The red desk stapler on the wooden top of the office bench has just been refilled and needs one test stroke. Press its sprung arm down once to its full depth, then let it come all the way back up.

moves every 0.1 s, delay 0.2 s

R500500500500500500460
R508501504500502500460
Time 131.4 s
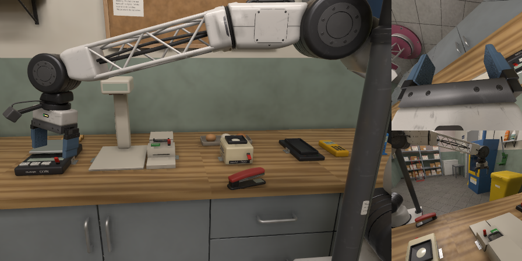C518 R408567418485599494409489540094e569492409

R519501509500506501460e521505501
R531501515499511501500e534508501
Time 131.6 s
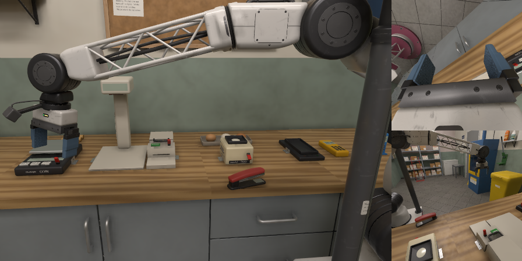C518 R409568419485599494409489541094e570492409

R540501520499514501460e543502501
R547502522499515502460e547490501
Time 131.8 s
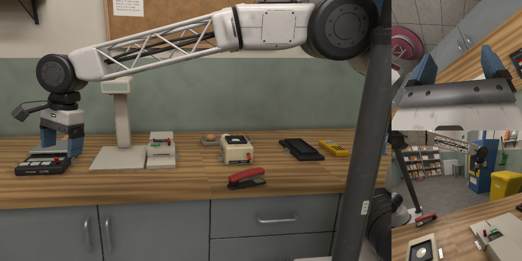C518 R415568422484599495413488547069e577494409

R550502524500516502460
R551503524499517501460
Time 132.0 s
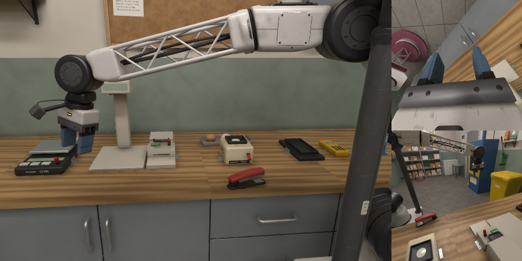C518 R425568426482598496419487557054e587492409

R551503524499517501460
R551503525499517502460
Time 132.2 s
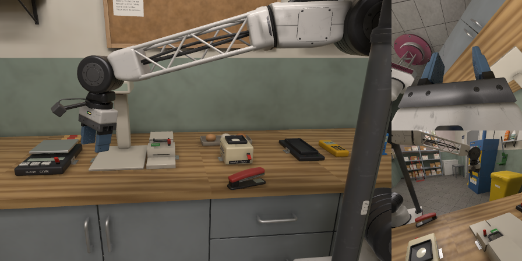C518 R436569431480598498426487566043e597490409

R551503524500517502471
R551504524500517501500e547502493
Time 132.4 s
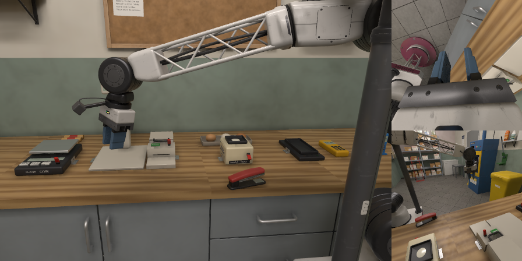C518 R446569436478598499435486575014e608489408

R551504524499517501500e545504492
R550504525499517501500e544504490
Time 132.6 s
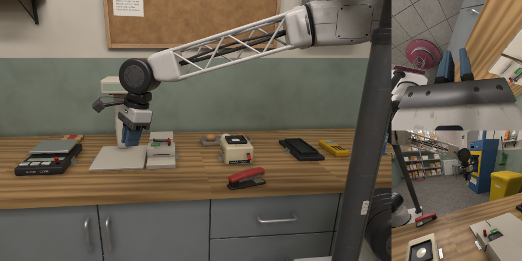C518 R457570441477597502445486583000e618489406

R551505525499517501500
R551506524499517501500
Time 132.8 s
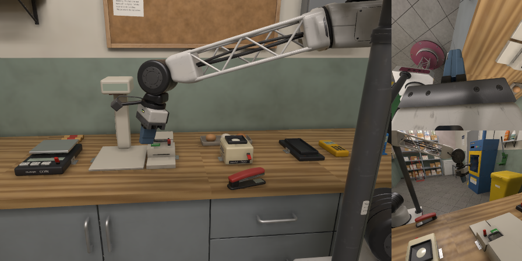C518 R468571446476597504456486589000e627490404

R551506524499517502500
R550506525500516502500e539508483
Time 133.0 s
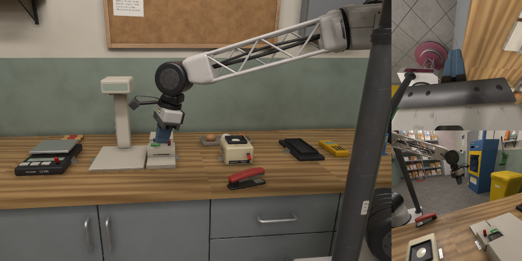C518 R479572451476597506468486594000e636490401

R550507525500516501500e537510481
R551508524499517501500e534509479
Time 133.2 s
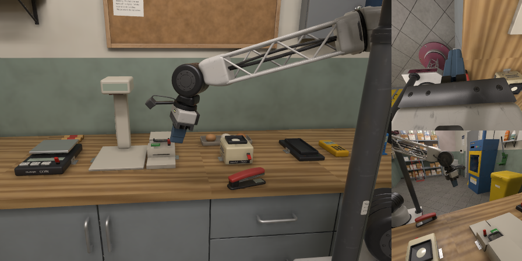C518 R489574456475596508480486597000e644492397

R551509524499517501500e531509477
R551509524500517501500e528509476
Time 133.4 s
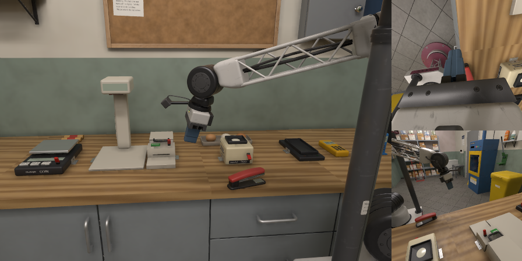C518 R500576461475596511492487599000e652494393

R550511525500517501500e524510474
R550512525499517501500e521510473
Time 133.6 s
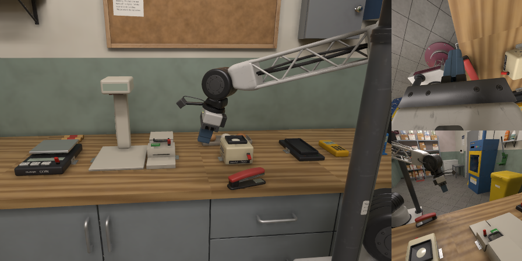C518 R511578466475596513504487599000e658496387

R550513524499517501500e517510471
R549515524499517501500e513510471
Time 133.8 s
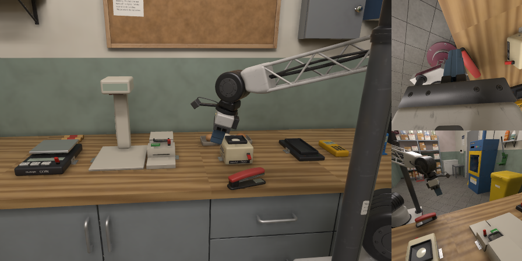C518 R524581473476596516519489597000e662498382

R548518524500517501500e507504472
R547522523500517501500e501499473
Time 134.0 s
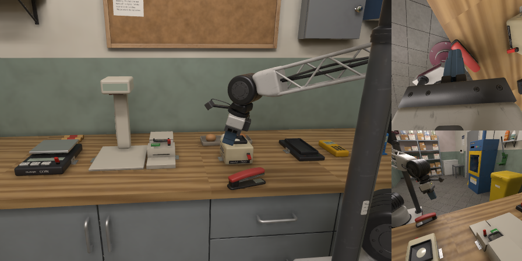C518 R532583476476596518529490595000e665500375

R546526522499517502500e494489478
R540527519499516501500e490490483
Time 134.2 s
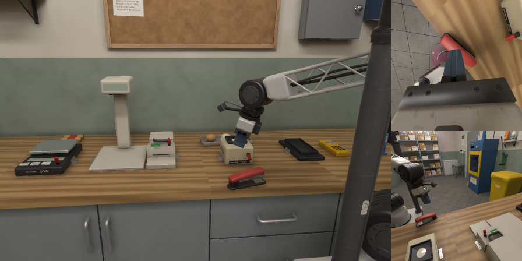C518 R544589482478595521543491590000e666500369

R530526514500513501500
R518519509500508500500
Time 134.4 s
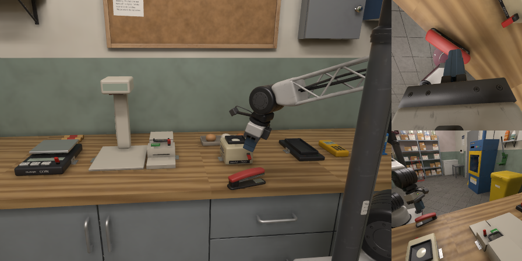C518 R551594485478595522551492586000e664498365

R508509505500504500500
hold
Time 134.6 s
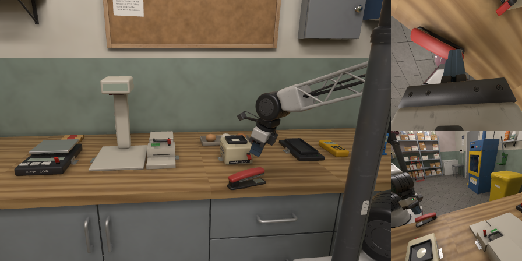C518 R555598487479595523557492582000e662499364

R500500500
hold
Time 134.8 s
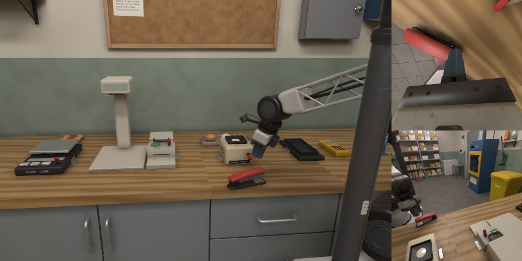C518 R556599487480595523558492581000e662499364

R499501500
R498505498
R497511496
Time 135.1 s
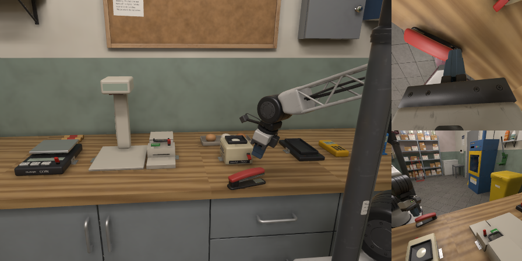C518 R556599487480595523557492581000e662499364

R496515495500499499500
R497516497
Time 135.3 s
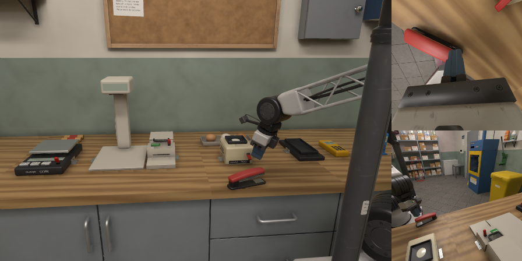C518 R555601486480595523557492581000e662499365

R499516499
R501515500
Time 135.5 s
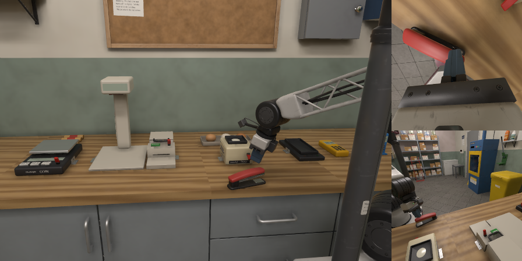C518 R554604485480595523557492582000e661499366

R501515500
R502514500e497505502
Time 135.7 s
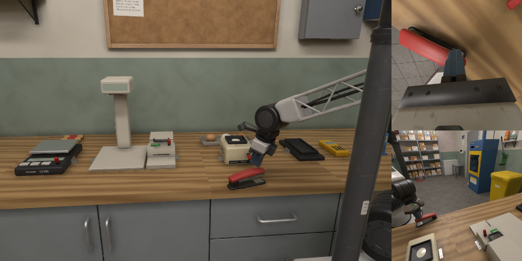C518 R554608486480595523557492582000e661499367

R502518500
R502519500
